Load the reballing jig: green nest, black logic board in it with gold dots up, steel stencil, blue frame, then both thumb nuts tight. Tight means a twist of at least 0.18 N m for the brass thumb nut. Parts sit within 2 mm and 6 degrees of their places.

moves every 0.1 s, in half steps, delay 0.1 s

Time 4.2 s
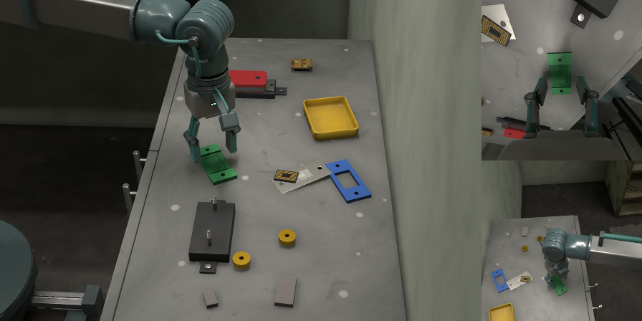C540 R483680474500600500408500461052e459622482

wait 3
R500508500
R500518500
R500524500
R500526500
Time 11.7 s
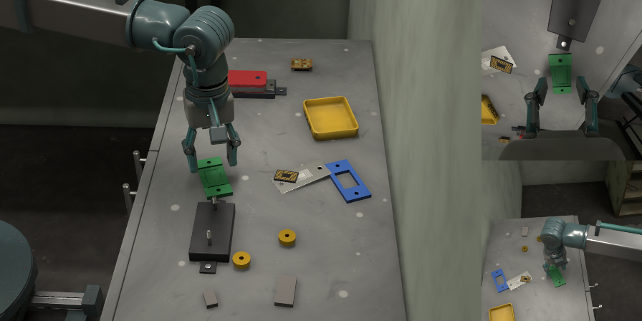C540 R483679464500600500403500476052e460621474

R499516504502498500500
R500508502
hold
hold
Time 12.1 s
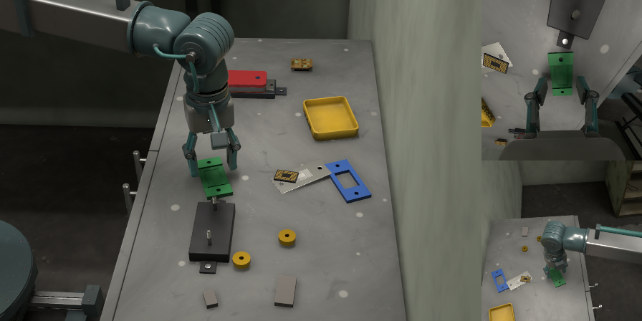C540 R483681465500600500403500475052e460623475

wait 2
R500508500
R500518500
R500526500
R500528500
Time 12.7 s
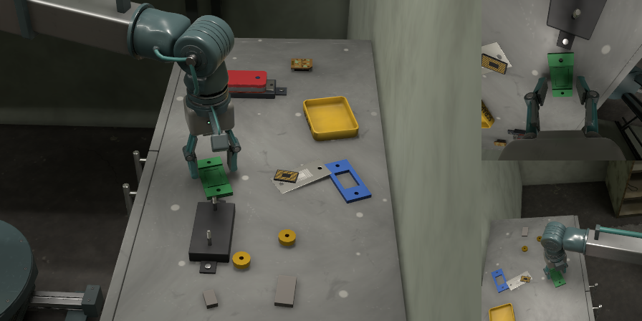C540 R483683465500600501403500474052e460624475

R500524500
R500518500500500500482
hold
hold
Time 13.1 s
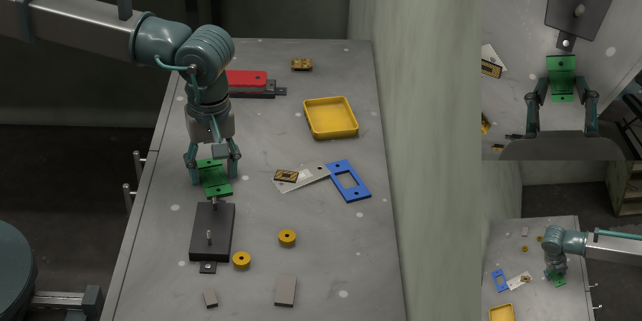C540 R483686465500600501403500474052e460628475

hold
hold
hold
hold
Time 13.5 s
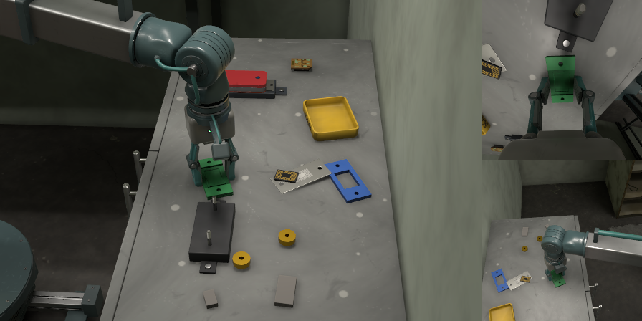C540 R483687465500600501403500474043e460628475

hold
R500490500
R500474498
R501448494500502500500
R501428482500506500500
R502420449500514500500
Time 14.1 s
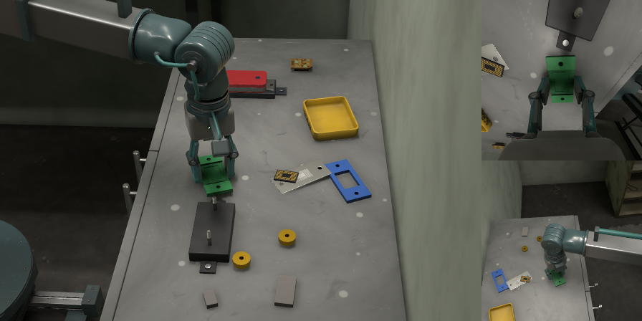C540 R483684465500600501403500475043e460625475

R503428415500524500500
R504450382500534500500
R504474368500538500500
R503492372498538500500
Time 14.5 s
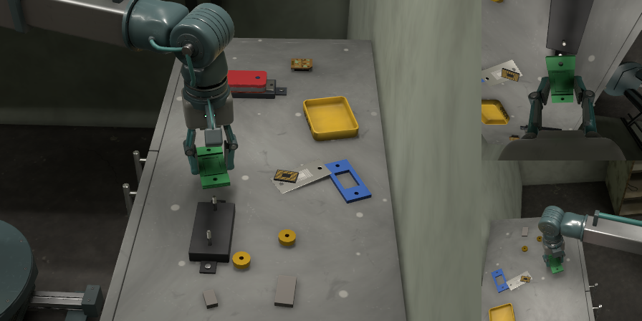C540 R483672455500600501401500484043e460616465

R503500386498534500500
R501506415498526500500
R501510441
R501510467500510500500
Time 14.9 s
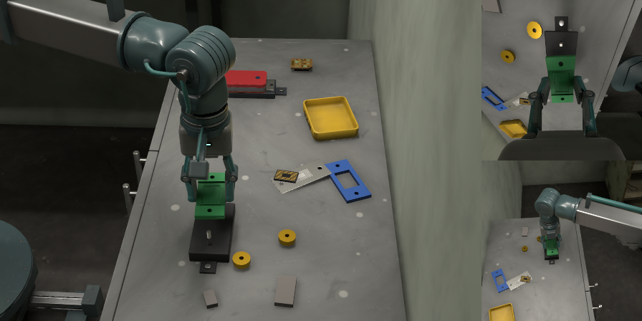C540 R483672437500600500400500503043e462615449

R502508484
R501504494
hold
hold
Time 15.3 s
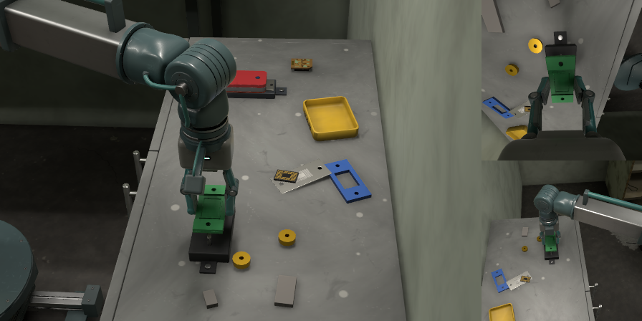C540 R484673433500600500400500508043e462616445

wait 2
R500512500
R500524500
R500538500
R500544500
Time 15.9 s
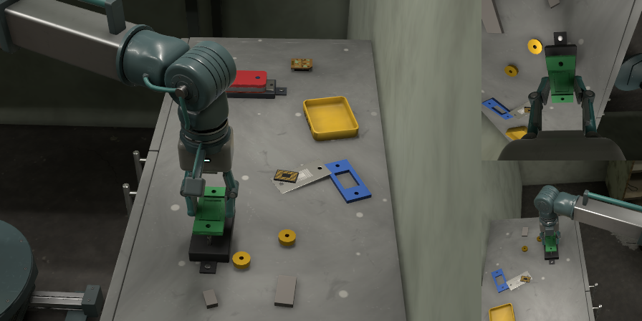C540 R483674432500600500400500508043e462617445

R500540500
R500530500
R500518500
hold
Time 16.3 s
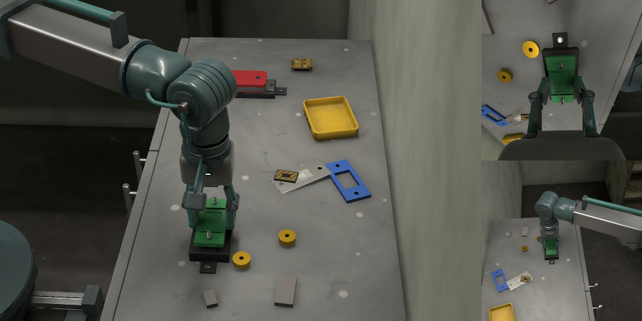C540 R484680432500600500400500508043e462623445

hold
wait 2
R500500500500500500510
R500500500500500500508
hold
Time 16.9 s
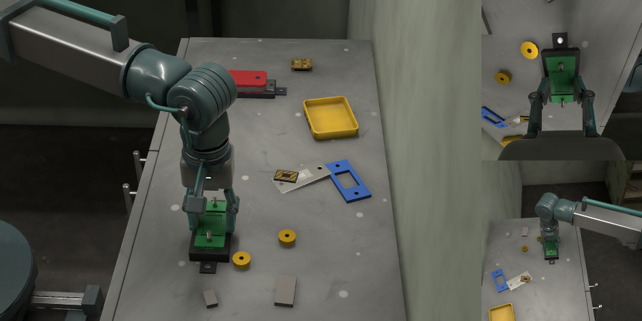C540 R484682432500600500400500508043e462624445

hold
hold
hold
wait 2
R500486500
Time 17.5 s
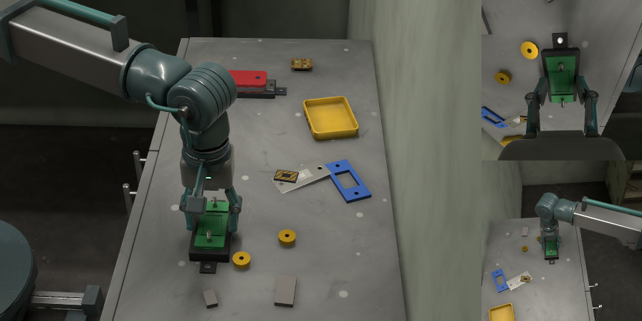C540 R484682432500600500400500508051e462624445

R502472502500496500482
R507452509502488500500
R515442518502478500500
R525448531504466499500
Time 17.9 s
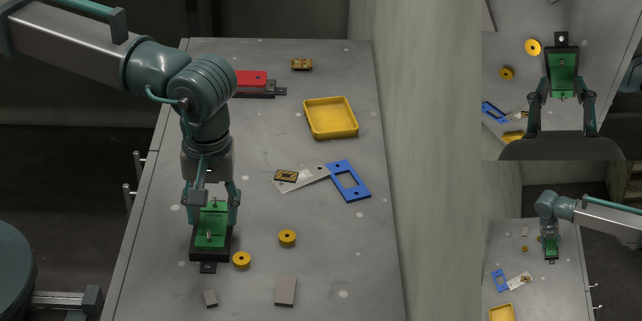C540 R484677433500600501400500505042e462621446

R532464538506456499500
R537482543508450499500
R539492545508448499500
R540496547510446500500
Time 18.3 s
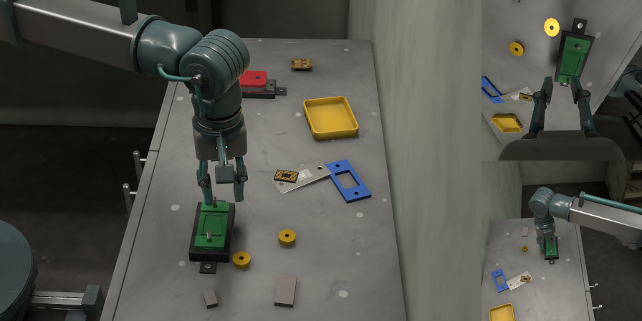C540 R489672439500600504402501482033e466615448

R540498547508446501500
R538498547508446501500
R538500547509446503500
R538498547509446503500
